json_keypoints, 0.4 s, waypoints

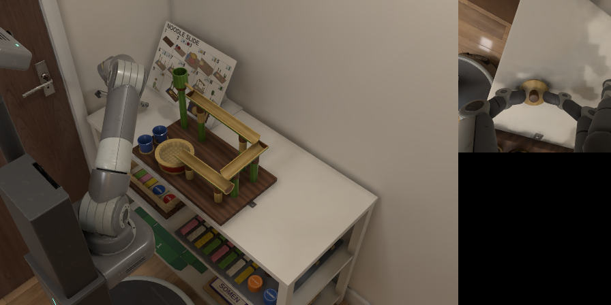R 460 509 15, 5 2 -100, 92 39 5, 29, tips 0 -27 158, 30 125 157, 0 25 160, -30 124 157. Base. Camera -287 -853 1371, 49 50 -71, 71 -70 0
{"arm": {"points": [453.9, 507.4, 135.1, 437.2, 499.9, 14.1, 482.1, 518.9, 16.5], "thumb": [0.0, -27.4, 157.6], "index": [30.3, 124.5, 156.9], "middle": [0.0, 24.7, 159.9], "ring": [-30.3, 124.3, 157.4]}, "base": [0.0, 0.0, 0.000]}

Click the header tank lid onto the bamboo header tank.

{"arm": {"points": [454.0, 507.2, 134.2, 444.4, 502.7, 13.5, 475.2, 515.7, 15.2], "thumb": [0.0, -17.4, 157.6], "index": [30.3, 124.6, 156.8], "middle": [0.0, 19.7, 159.9], "ring": [-30.3, 124.3, 157.6]}, "base": [0.1, 0.0, 0.000]}
